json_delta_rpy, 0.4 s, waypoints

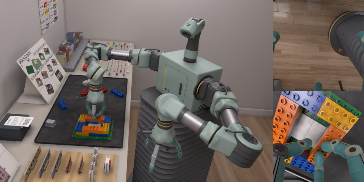R 433 -194 66, 5 7 -100, -56 -83 -9, 17, tips 0 -22 147, 11 8 143, -12 8 143. L 372 259 133, 0 0 -100, 0 -100 0, 142, tips 0 82 147, 71 -41 147, -71 -41 147. Base. Camera 927 827 843, -52 -71 -48, -83 55 8

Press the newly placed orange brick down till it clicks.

{"right": {"position": {"x": -0.3, "y": -1.4, "z": 13.8}, "rotation": {"roll": 0.0, "pitch": 0.7, "yaw": -0.2}, "grip": 0.46, "thumb": {"thumb_x": 0.0, "thumb_y": -4.0, "thumb_z": 0.0}, "index": {"index_x": 30.6, "index_y": 19.2, "index_z": 8.4}, "middle": {"middle_x": -26.7, "middle_y": 15.3, "middle_z": 8.3}}, "left": {"position": {"x": 1.3, "y": -1.3, "z": 0.2}, "rotation": {"roll": 0.2, "pitch": 0.0, "yaw": 0.0}}, "base": {"forward": 0.0, "left": -0.2, "turn_left": 0.0}}
